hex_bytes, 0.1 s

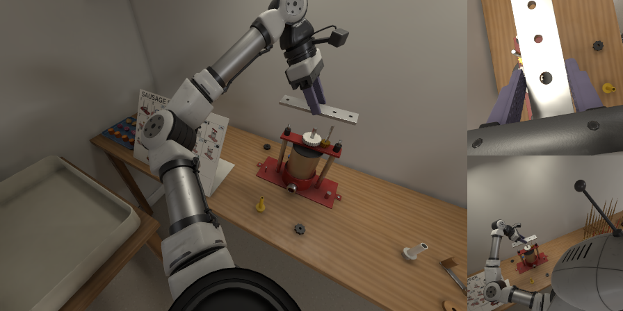R 217 251 437, 48 84 -26, -51 2 -86, 44. Base. Camera 615, 0 70 71, 100 0 0

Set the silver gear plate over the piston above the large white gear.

7BD76C89A8018157F9B17800800800
